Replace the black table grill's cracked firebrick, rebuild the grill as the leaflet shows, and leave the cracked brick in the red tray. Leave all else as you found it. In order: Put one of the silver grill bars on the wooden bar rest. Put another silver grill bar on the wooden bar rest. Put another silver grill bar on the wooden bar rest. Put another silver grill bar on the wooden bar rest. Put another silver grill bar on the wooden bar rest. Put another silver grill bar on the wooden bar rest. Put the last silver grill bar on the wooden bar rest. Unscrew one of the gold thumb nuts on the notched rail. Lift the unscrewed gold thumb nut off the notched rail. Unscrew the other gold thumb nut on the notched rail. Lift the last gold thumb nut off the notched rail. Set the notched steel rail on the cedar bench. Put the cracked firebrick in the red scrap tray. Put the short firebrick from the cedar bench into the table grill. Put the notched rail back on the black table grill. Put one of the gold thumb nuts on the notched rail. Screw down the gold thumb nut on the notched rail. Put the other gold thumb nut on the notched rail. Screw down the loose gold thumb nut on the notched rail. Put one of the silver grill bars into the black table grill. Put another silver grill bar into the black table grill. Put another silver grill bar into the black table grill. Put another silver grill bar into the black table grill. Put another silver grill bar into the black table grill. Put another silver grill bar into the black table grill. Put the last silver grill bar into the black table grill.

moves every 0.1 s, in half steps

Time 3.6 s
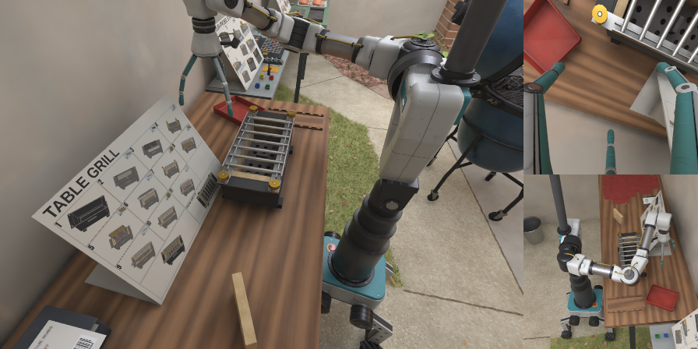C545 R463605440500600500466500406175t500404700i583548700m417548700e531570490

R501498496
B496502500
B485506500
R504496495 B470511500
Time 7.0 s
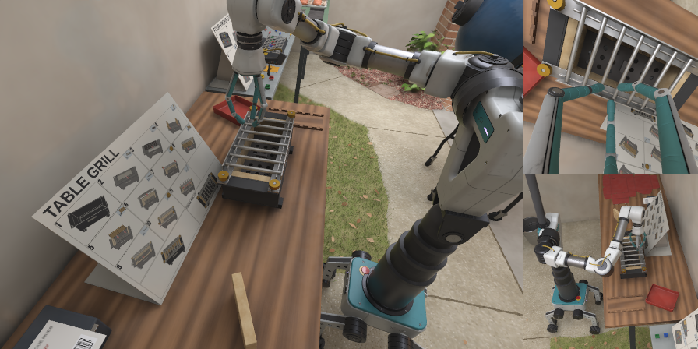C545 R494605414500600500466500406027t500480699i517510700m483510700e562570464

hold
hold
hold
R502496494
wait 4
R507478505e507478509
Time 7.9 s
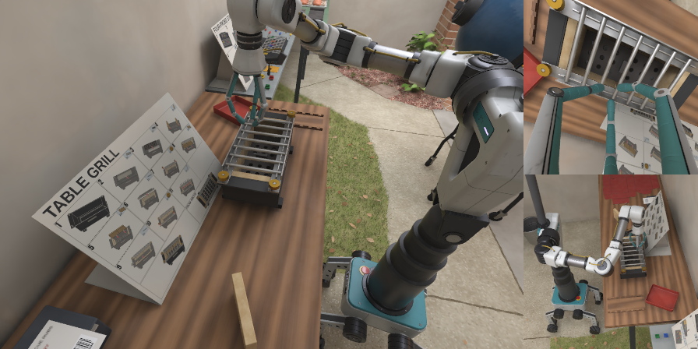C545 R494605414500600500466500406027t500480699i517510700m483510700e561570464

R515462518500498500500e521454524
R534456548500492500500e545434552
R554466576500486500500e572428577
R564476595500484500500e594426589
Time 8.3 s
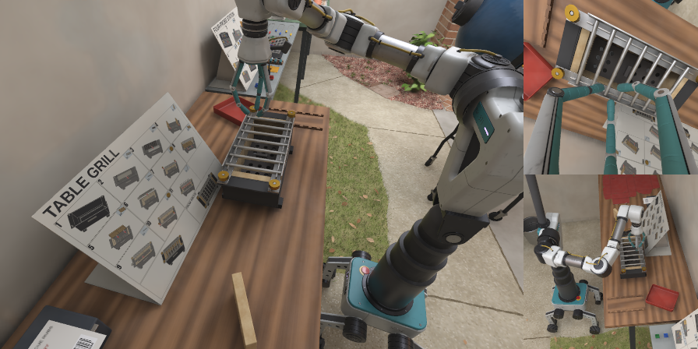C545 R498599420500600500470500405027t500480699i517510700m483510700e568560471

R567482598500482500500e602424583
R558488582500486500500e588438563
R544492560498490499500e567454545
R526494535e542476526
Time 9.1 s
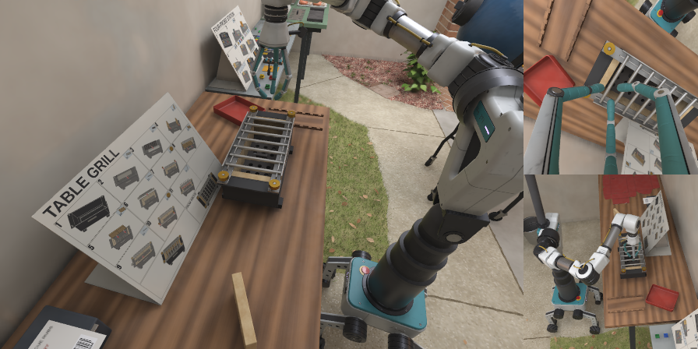C545 R510597438500600499479499402027t500480699i517510700m483510700e586547484

R500520489
R500544483
R499572478
R498584480
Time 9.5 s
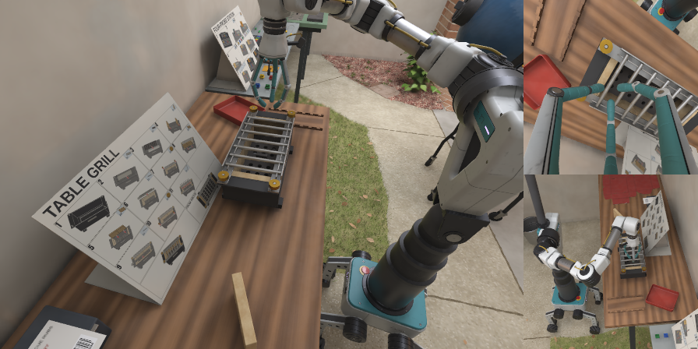C545 R509605436500600499479499402027t500480699i517510700m483510700e585550485

R501582485
R501568492e500530506
R501548496
R501532496
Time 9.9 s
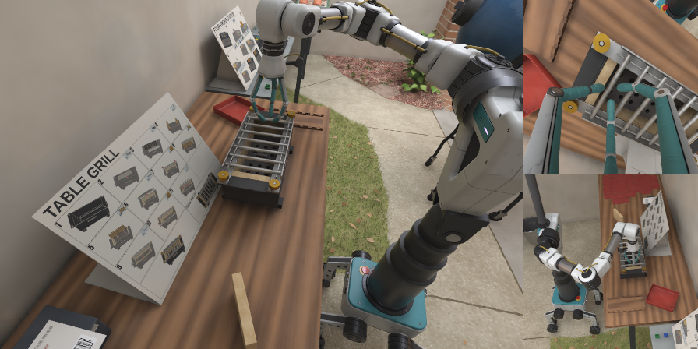C545 R509617435500600499479499402027t500480699i517510700m483510700e585556486

R501518496
R501508496
hold
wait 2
Rt500505500i496497500m505497500
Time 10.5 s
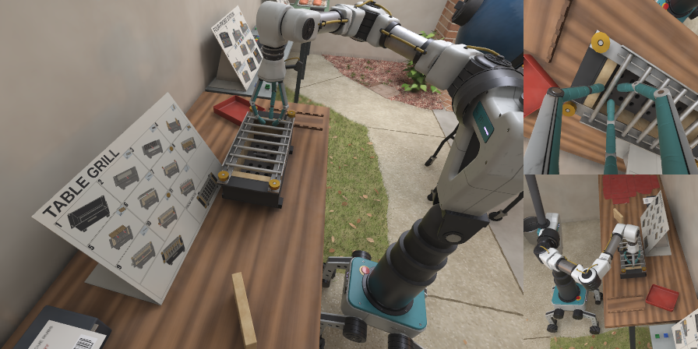C545 R509619434500600499479499402027t500480699i517510700m483510700e585557486

hold
Rt500505500i495497500m505497500
Rt500505500i495497500m505497500
Rt500501500i495497500m505497500
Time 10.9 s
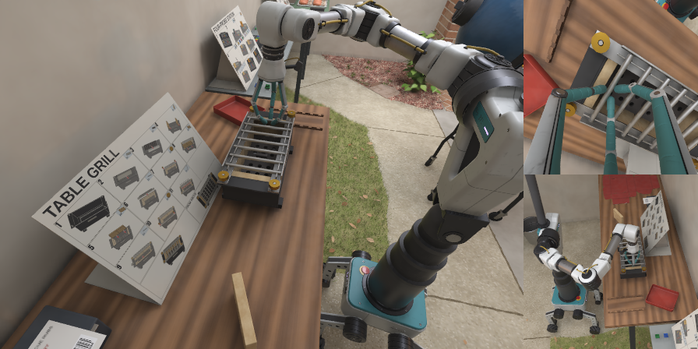C545 R509619435500600499479499402014t500485700i511506700m489507700e585557486

Rt500499500i495497500m505497500
Ri500500499m505496500
Rm505496500
Rt500503499i498498499m502498499
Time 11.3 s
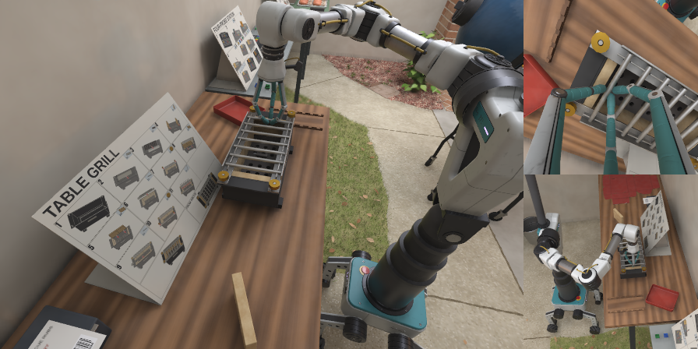C545 R509619434500600499479499402010t500484700i509506699m494504701e585557486

Rt500507498i491495498m506496496
Rm507495496
Rt500507498i494496498
Rt500506498
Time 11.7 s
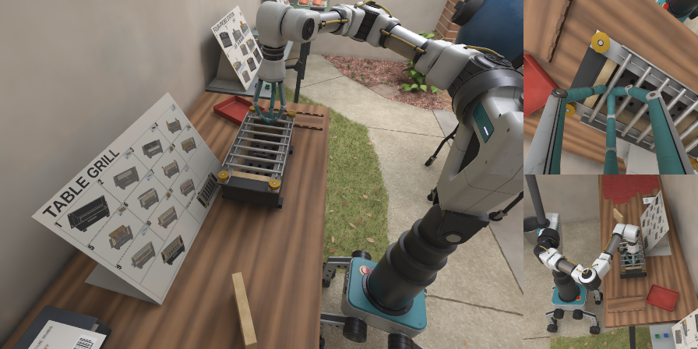C545 R509619434500600499479499402006t500485700i505504699m495504699e585557486

hold
hold
R501486498
R501472498
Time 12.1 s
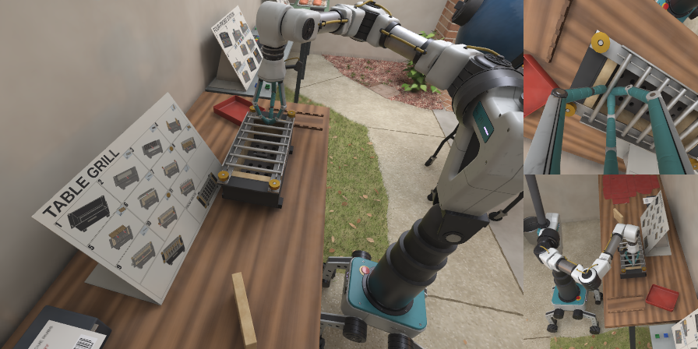C545 R509619434500600499479499402005t500485699i505504699m495504699e585557486

R501454496
R502444501
R503440520502504501500
R503444550503516499500
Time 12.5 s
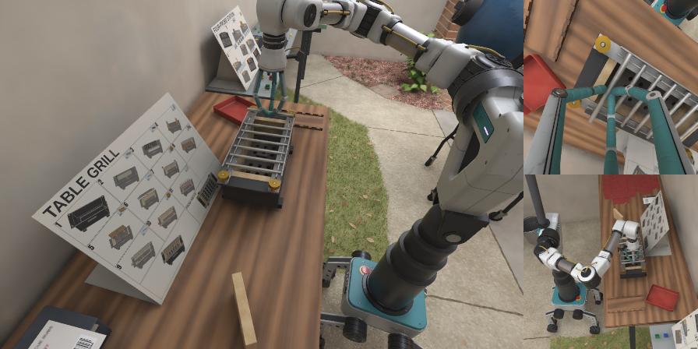C545 R509612435500600499479499402005t500485699i505504699m495504699e585554485

R506462589500542500500e539484522
R508484620500572500500
R508500639500592500500
R509510641500602500500
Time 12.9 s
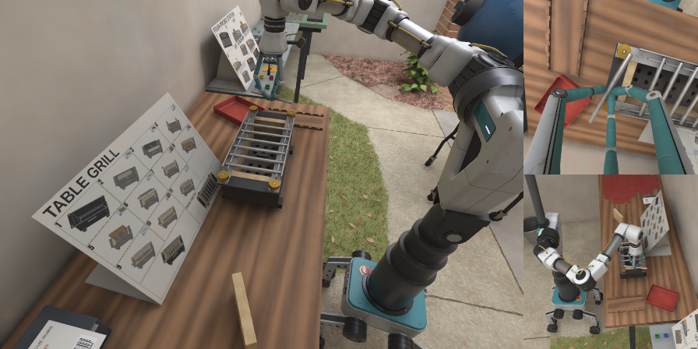C545 R510606454500600499447499415005t500485699i505504699m495504699e593552490

R509528637501606498500
R508548628503608499500e540524525
R507576611503608499500e537528522
R506598596502606501500
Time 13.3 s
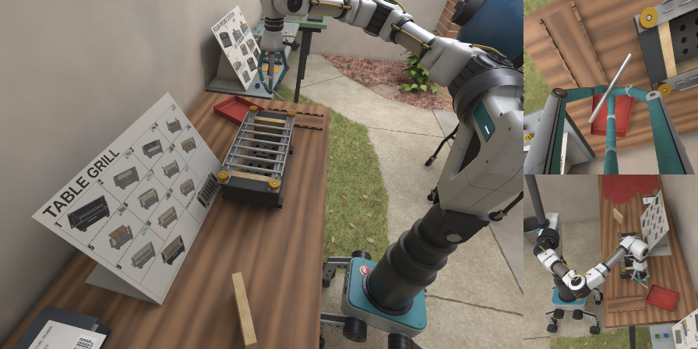C545 R511612474500600499410500456005t500485699i505504699m495504699e600556495

R507610581502600501500
R507612570502588501500
R505600551502562501500
R503580529502534501500
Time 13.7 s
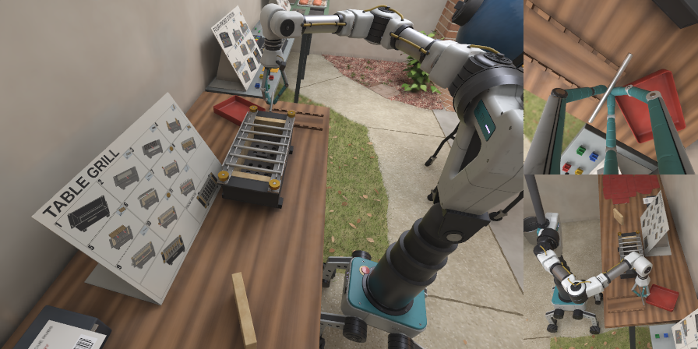C545 R512633489501600499401501515005t500485699i505504699m495504699e604563497

R502550511502514501500
R501524503
hold
R501500496
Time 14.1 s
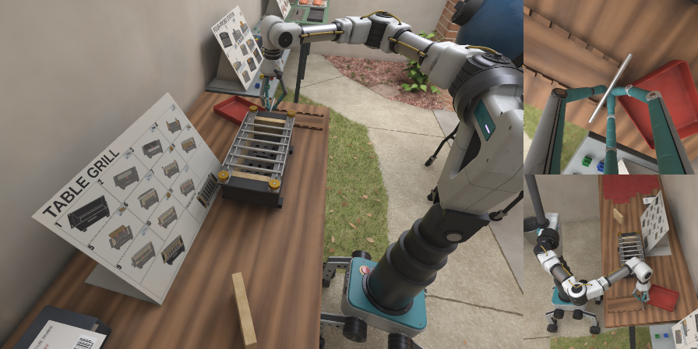C545 R512640491500600500402500521005t500485699i505504699m495504699e604566497

hold
hold
hold
R501508498
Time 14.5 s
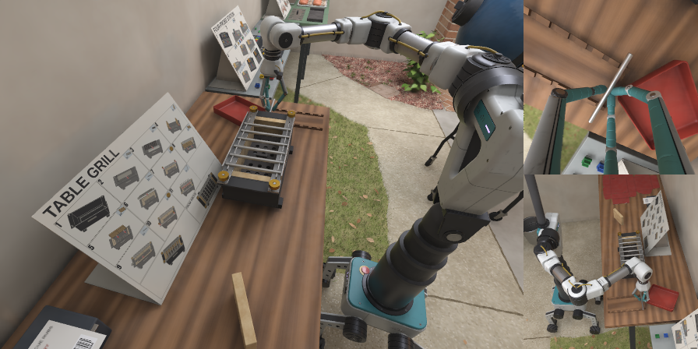C545 R512640491500600500402500521005t500485699i505504699m495504699e604566497

R500522500497502501500
R500532500
R500530500e496510501
R501518498
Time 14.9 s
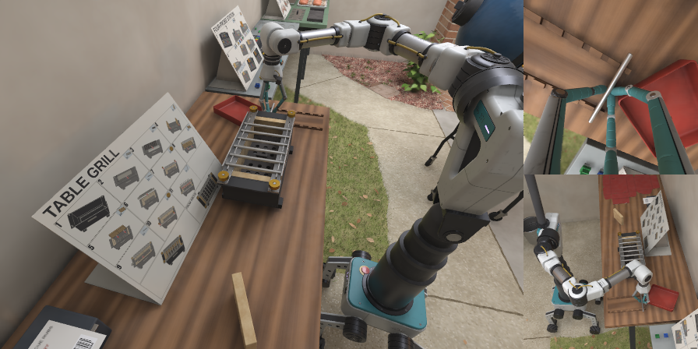C545 R512646491500600499402500522005t500485699i505504699m495504699e604568497

hold
hold
hold
Rt500504498i496497498m504497498
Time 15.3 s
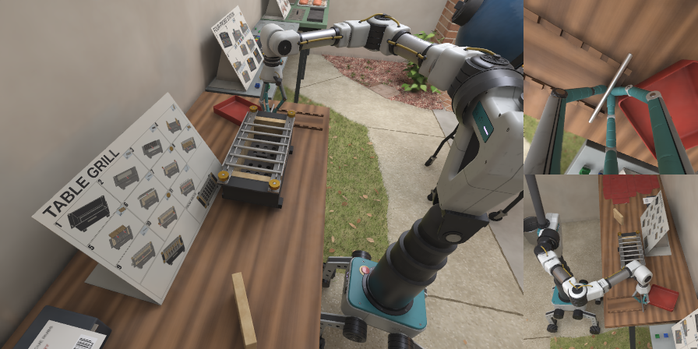C545 R511646491500600499402500522005t500485699i505504699m495504699e604568498

R501496496t500501499i499499499m501499499
Rt500499500i501500500m499500500
Ri501501500m499501500
Rt500499500i502501500m498501500
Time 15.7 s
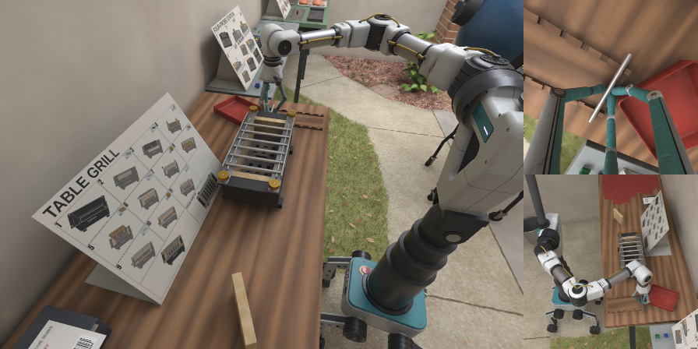C545 R511646491500600499402500522008t500483699i506505699m494505699e604568498

Rt500498500i502501500m498501500
Rt500494500i507503500m494503500
Rt500495500i508504500m491504500
R501492498t500499500
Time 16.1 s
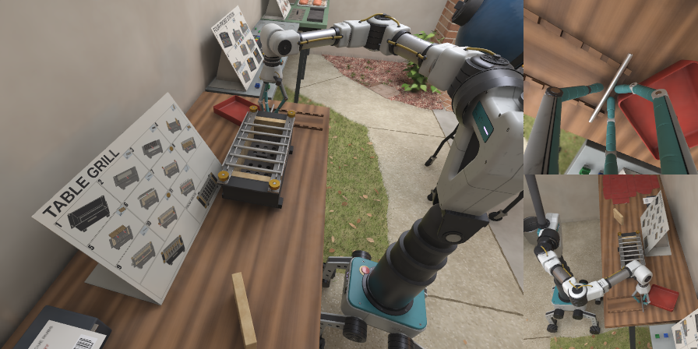C545 R511646491500600499402500522023t500478699i514508699m486508699e604568498

R501476498t500503500i504502501
R501454496
R502430488500498500500m499500500
R501414475500490500500
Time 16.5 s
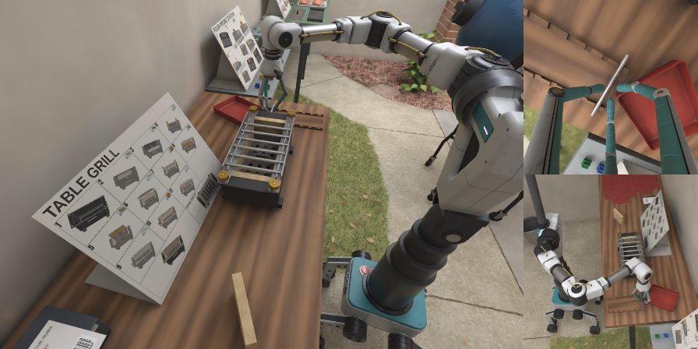C545 R511638491500600499402500521025t500481699i516510700m484509699e604566498

R497400448502466501500
R496396422502440501500e477458488
R494394402503418499500e473452482
R493396394501408498500
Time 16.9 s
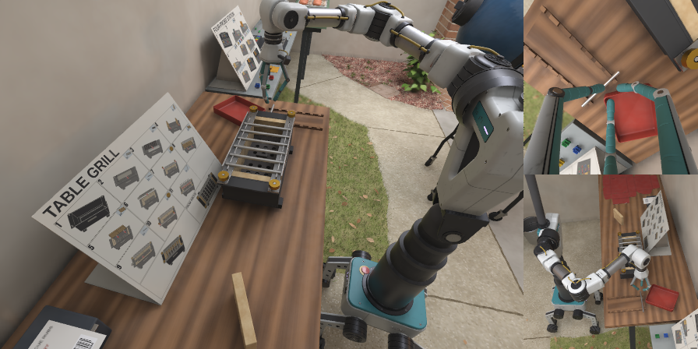C545 R510621478500600500401500486025t500481699i517510700m484509699e602560496

R494404385501402498500
R494422379500402500500
R493442370500400500500
R494464362500400500500e451486470
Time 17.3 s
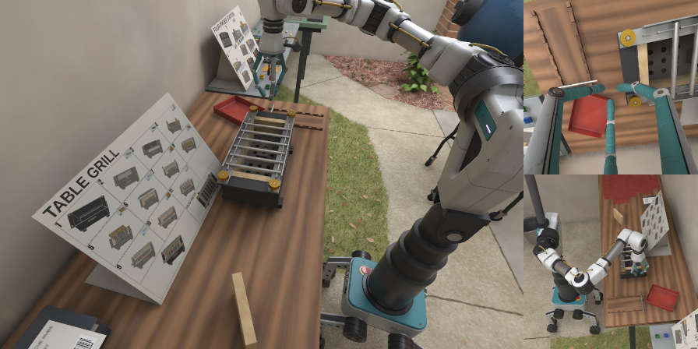C545 R509609458500600500425500434025t500481699i517510700m483509699e595554491

R493482358500400500500e441488462
R492494355500404500500e440492460
R493506359500420500500
R495522371498440499500
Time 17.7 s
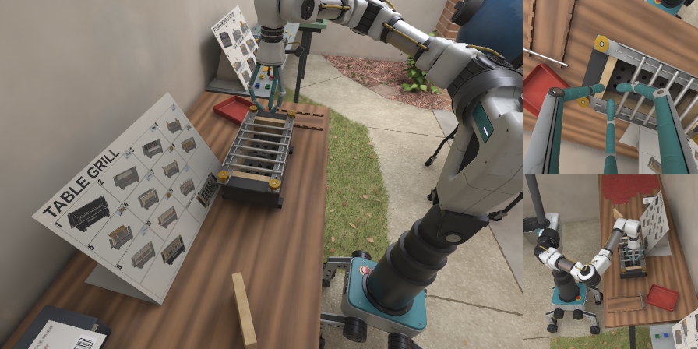C545 R508608437500600500465500406025t500481699i517510700m483509699e584552485

R497542408498466499500
R497552448
R501548479
R502534494
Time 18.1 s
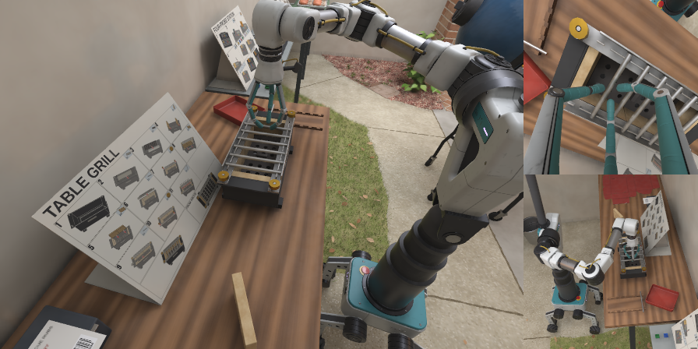C545 R507616425500600500479500402025t500481699i517510700m483509699e579556481

R503520497
hold
hold
R501498498
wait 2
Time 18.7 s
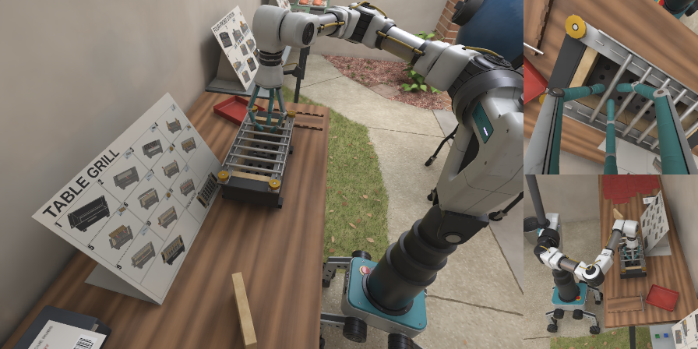C545 R507619425500600499479499402025t500481699i517510700m483509699e579557482

Rt500503500i497498500m503499500
Rt500505500i495497500m504498500
Rm504498500
Rt500505500i495497500m504498500
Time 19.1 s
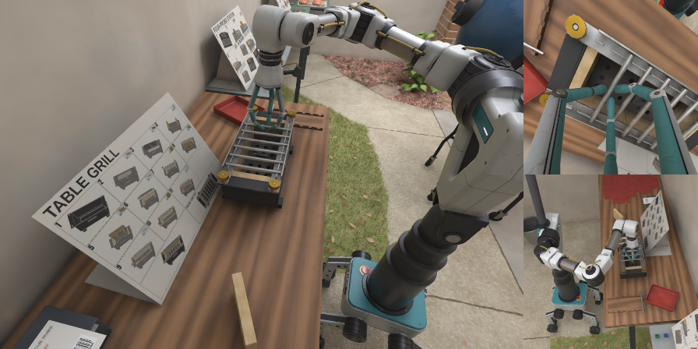C545 R507619425500600499479499402016t500486699i512507700m487507699e579557482

R501498496t500505500i495497500m504498500
Rt500499500i495497500m504497500
Rt500499500i495496500m504497500
Ri494496499m504497500
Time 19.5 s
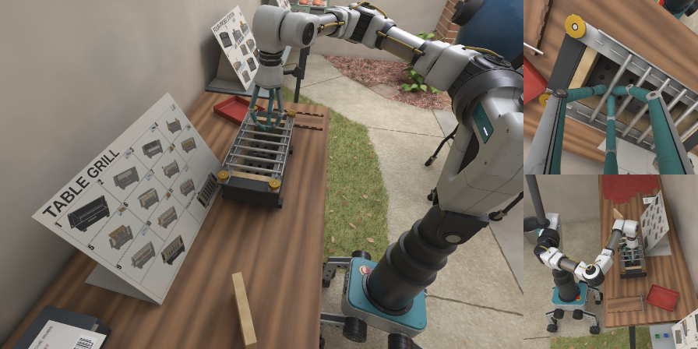C545 R507619425500600499479499402009t500485700i507505701m492505700e579557481

Ri500499499m505497500
Rm505497499
Rt500504499i496497499m503498499
Rt500508497i490493496m506495496
